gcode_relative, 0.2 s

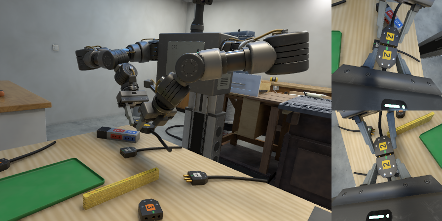R 465 75 131, 18 64 -74, 96 -27 0, 50. L 479 132 129, -17 -66 -73, -97 25 -1, 49. Base. Camera 988 658 368, -73 -64 -24, -67 74 8

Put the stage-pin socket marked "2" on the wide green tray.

T1 G91 G1 X0.2 Y2.7 Z0.2 A0.2 B-0.2 C0.0 S39.6
T2 G91 G1 X-1.8 Y-5.2 Z-0.2 A-0.5 B-0.1 C0.0 S39.2
